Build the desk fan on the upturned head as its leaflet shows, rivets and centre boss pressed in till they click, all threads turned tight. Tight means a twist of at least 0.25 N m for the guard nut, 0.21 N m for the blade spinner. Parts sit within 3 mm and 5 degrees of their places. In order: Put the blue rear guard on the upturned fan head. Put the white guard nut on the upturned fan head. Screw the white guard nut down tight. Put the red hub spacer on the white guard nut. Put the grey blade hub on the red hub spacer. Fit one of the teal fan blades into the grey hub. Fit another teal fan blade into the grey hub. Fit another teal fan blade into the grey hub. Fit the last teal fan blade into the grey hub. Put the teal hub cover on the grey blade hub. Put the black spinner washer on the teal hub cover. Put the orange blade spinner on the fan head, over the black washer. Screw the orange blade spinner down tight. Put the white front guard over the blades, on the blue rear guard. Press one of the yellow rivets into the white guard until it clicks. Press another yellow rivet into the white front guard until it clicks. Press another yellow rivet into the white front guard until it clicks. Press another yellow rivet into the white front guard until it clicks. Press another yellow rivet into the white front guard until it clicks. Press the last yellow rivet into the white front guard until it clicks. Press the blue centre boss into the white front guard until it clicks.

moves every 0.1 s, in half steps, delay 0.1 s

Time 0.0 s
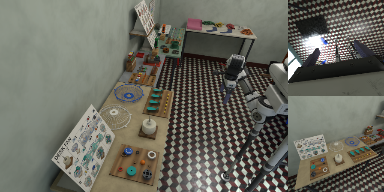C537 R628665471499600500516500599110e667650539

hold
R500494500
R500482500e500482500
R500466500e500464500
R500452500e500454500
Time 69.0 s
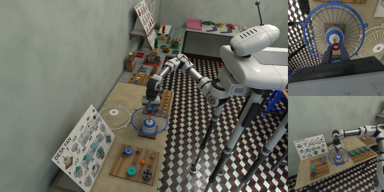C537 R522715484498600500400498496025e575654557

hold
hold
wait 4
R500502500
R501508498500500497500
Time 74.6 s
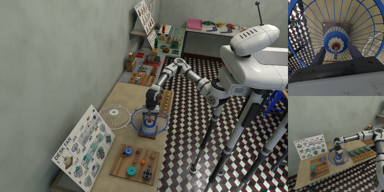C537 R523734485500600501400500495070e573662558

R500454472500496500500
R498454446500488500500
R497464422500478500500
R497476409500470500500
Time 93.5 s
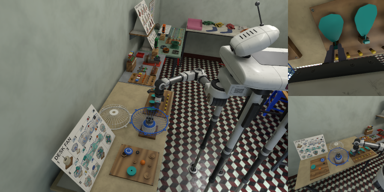C537 R542752540502600500521500598013e622692579

R500464497500502500500e497488500
R498442496500506500500e494482501
R496430489500512500500
R491422477500530500500
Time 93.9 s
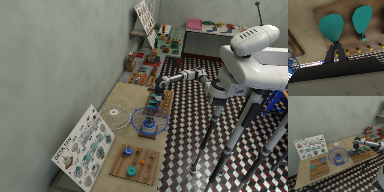C537 R542743539501600500524500597013e621688580

R485420462500550500500
R481426451502562501500
R479434444502566501500
R478442438500568500500
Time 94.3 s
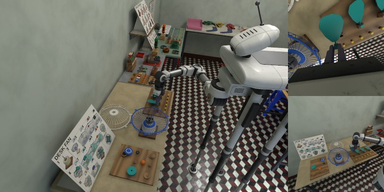C537 R539727531501600500557500582013e612679578

R477448434500570500500
R475454430500570500500
R475458427499568502500
R473464426500568503500
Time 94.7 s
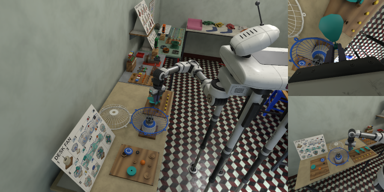C537 R534717516501600500589500545013e599670574

R471472425500568503500
R471482419499568502500
R471492419499564502500
R475512430500548500500
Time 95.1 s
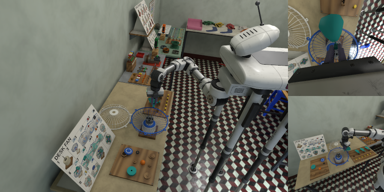C537 R528711500499600499600501498013e585662566

R480532442500530500500
R488542467499516502500
R496538489
R500522500
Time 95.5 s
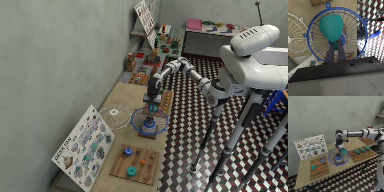C537 R524717490499600500598501478013e579662562

hold
hold
R501500498
hold
R500500500
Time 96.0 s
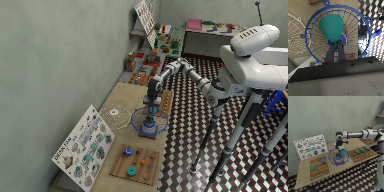C537 R524720490499600499597501478013e579664562

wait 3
R500502500
R500506500
R500510500
R500512500
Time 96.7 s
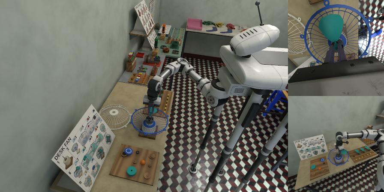C537 R524720490499600499597501478013e579664562

R498512499
R498512499
R500512500
R500512500
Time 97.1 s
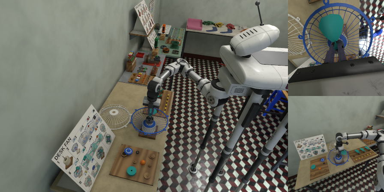C537 R524723490499600499597501478013e578665562

R500510500
R500510500
R500512500
R500512500
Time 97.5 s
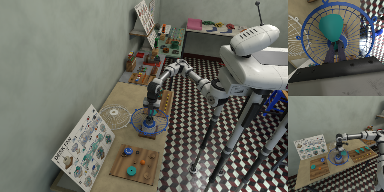C537 R524725490499600499597501478013e578666563

R500512500
R500510500
R500508500
hold
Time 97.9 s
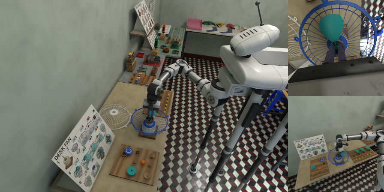C537 R524728490499600499597501478013e578667563

hold
R500500500
hold
hold
hold
R500500500500500500511
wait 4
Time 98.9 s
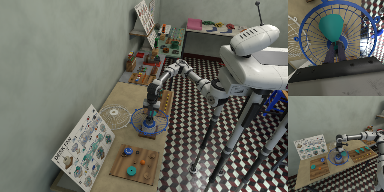C537 R524728490499600499597501478017e578667563

hold
hold
hold
R500494500
R500478500
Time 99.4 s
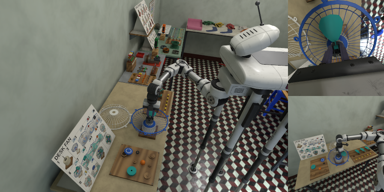C537 R524727490499600499597501478024e578667563

R502464507
R508460525501504498500
R515466548501514498500
R521484575500530500500
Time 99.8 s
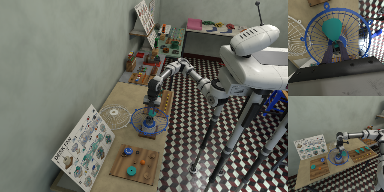C537 R525720495499600500596501474024e583663565

R529502591500546500500
R532514596500560497500
R532520596500566497500
R529524597501570498500
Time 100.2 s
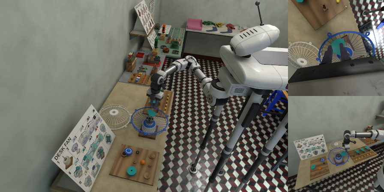C537 R532722514500600499579500438024e600663573

R530526595501570498500
R530528595501570498500
R529532594501570498500
R529534591501570498500
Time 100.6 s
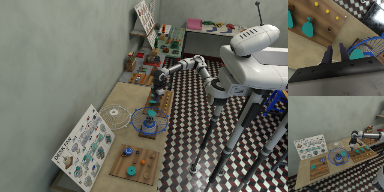C537 R538728534501600500538499407024e617664578

R529538591501570498500
R529542591501568498500e560520508
R528546588501560498500
R526550578501544498500
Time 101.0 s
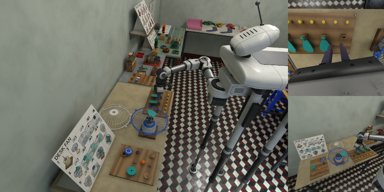C537 R544736553502600499490499400024e629668579

R520550561503528500500
R510546535
R504536514500504500500
hold
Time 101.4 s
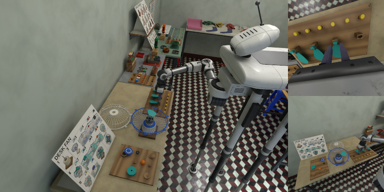C537 R547745562502600500477500403024e633671580

hold
hold
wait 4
R500502500
R499508502
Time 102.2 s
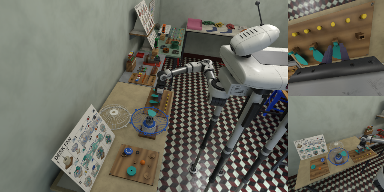C537 R547746562502600499477500403024e633672580

R499510502
R499512502500498500500
R499512502
R499512502
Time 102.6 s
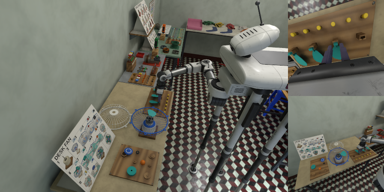C537 R547748562502600499478500402024e632674580

R500510500
R500510500
R498512499
R498512499
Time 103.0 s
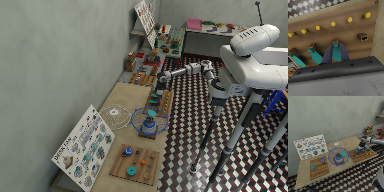C537 R547751562502600499478500402024e632675580

R500510500
hold
hold
hold
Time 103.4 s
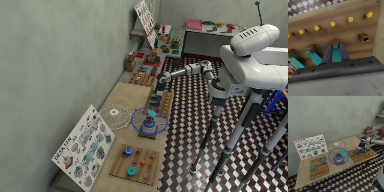C537 R547752562502600499478500402024e632675580

R500500500500500500476
hold
hold
hold
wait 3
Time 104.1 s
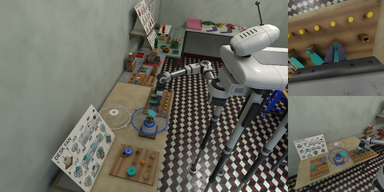C537 R547752562502600499478500402013e632675580

hold
R500482500
R501464498
R498444493502498501500
R496432483500494500500
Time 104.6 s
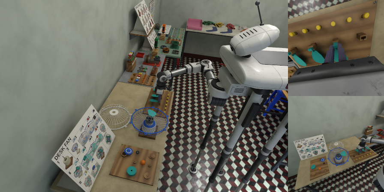C537 R547746562501600500478500402013e633672580

R488422461500480500500
R480420439500466500500
R475426420500452500500
R471436409497442500500e450480495
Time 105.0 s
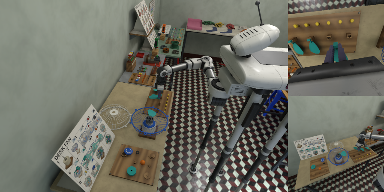C537 R543730550501600500501500400013e627663578

R471444401497436500500e438488493
R469450399499436502500
R469458396499436502500
R468462394499436502500
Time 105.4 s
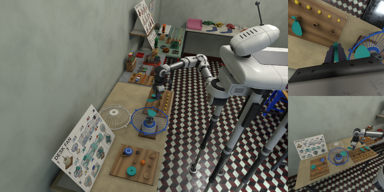C537 R537719529500600500546500411013e613660576

R467466392499436502500
R467472392500436500500
R467478390500436500500
R467484390499436502500
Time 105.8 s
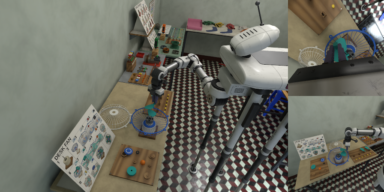C537 R530713506500600500581500442013e593658569

R465492391499442502500
R467502395499450502500
R473518410499466502500
R481534432499480502500
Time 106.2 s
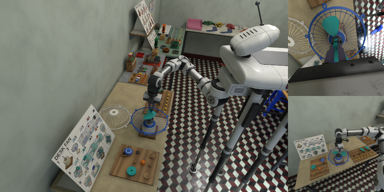C537 R523713485499600500597501474013e575659558

R489540463
R497536485
R500522497500500500500
hold
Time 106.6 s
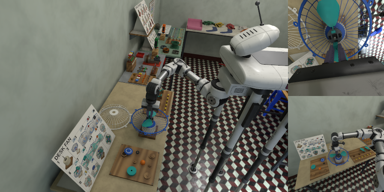C537 R522720480499600500597501478013e571662556

hold
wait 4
R500502500
R500506500
R502510501
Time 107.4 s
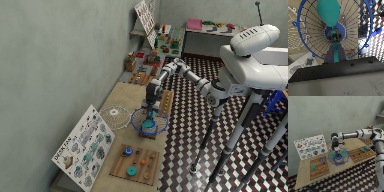C537 R521720480499600500598501478013e570662555

R502512501
R500512500
R500510500
R500510500
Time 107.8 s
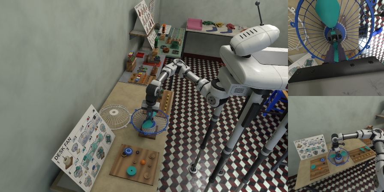C537 R521723480499600500598501478013e570663556

R500510500
R500512500
R500512500
R500512500
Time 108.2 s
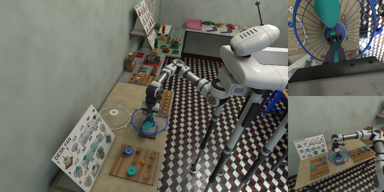C537 R521725480499600500598501478013e570664556

R500510500
R500510500
R500512500
R500510500
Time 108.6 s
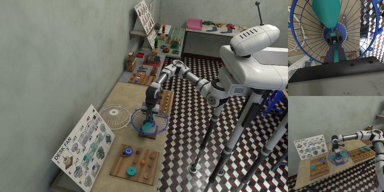C537 R521727480499600500598501478013e570665556

hold
hold
R500502500500500500511
hold
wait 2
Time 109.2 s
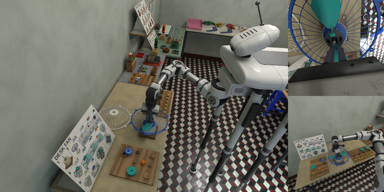C537 R521728480499600500598501478017e570666556

hold
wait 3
R500490500
R500472500
R502454507
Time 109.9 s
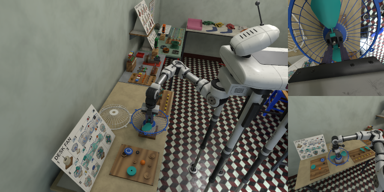C537 R522727480499600500598501478024e570665556

R506440518499502502500
R511442543500510500500
R518454572500518500500
R524472590498526499500
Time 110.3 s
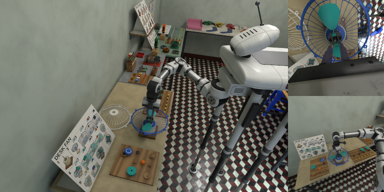C537 R523717484499600500597501475024e574660558

R527486593498534499500
R526498588500538497500e572504541
R524504584501540498500e569508536
R522508580501540498500e570502532
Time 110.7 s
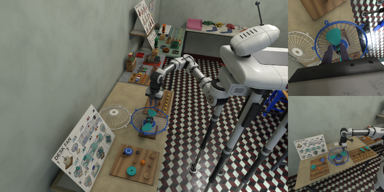C537 R528713503499600499589500454024e590659568

R523510579501540498500e566502526
R523512579501538498500
R523514582501538498500
R522518580501538498500
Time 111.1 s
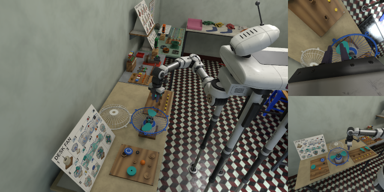C537 R534715521500600500570500428024e608661575

R523518579500540500500
R523520579500540500500
R523522579501538498500
R522524577501538498500
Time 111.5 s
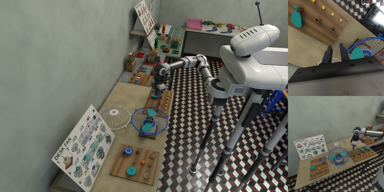C537 R539719538500600499546499411024e621662578

R520524579501540498500
R522526577501540498500
R523528576500538500500
R521530575500538500500
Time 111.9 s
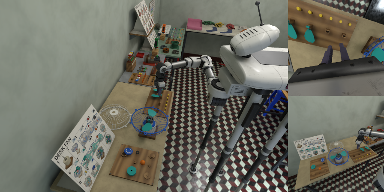C537 R543724555501600499519499402024e631664579

R520532576501538498500
R522538577501538498500
R524544584501538498500
R525552583501532498500
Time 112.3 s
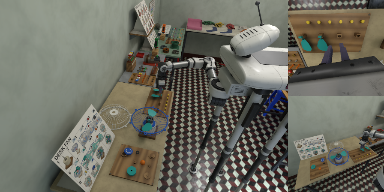C537 R547731569501600499495499400024e636667579

R521560572503520500500
R515558551502510501500
R507548526
R501532508500502500500
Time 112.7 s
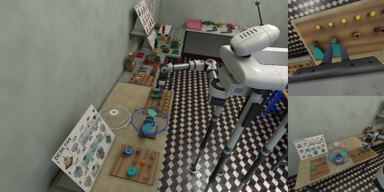C537 R552744584502600499478499403024e640674579

R500516503
R500504500
hold
hold
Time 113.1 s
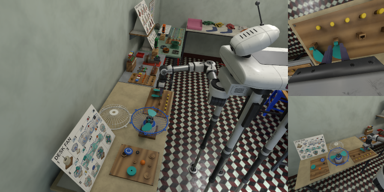C537 R552747585502600499477500403024e640675579

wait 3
R500502500
R500506500
R500510500
R500512500502498501500
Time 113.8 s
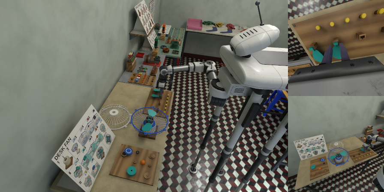C537 R552747585502600499477500403024e640675579

R500512500
R500510500
R500510500
R500510500
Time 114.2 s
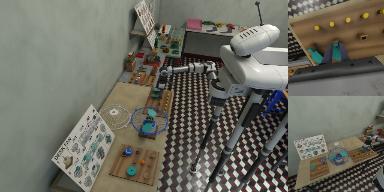C537 R552750585501600500478500402024e640676579

R500512500
R500510500
R500508500
hold
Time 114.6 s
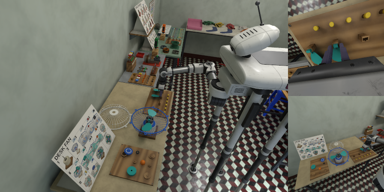C537 R552752585501600500478500402024e640677580

hold
hold
R500500500500500500476
hold
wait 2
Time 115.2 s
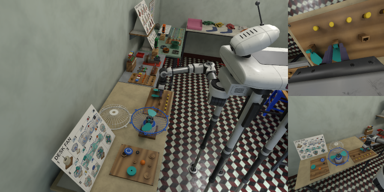C537 R552752585501600500478500402015e639677580

hold
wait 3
R500482500
R500464497e504486498
R496448483e501480498
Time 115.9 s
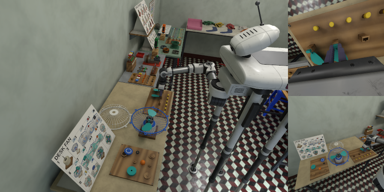C537 R552750585501600500478500402013e640676579

R488444464
R478442438
R472448417
R467452405
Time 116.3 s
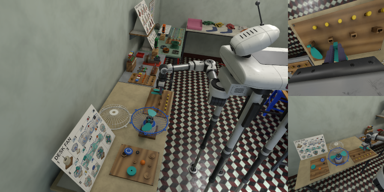C537 R550740578501600500478500402013e638672579

R465458401
R466462400499500502500
R466464400
R465464398
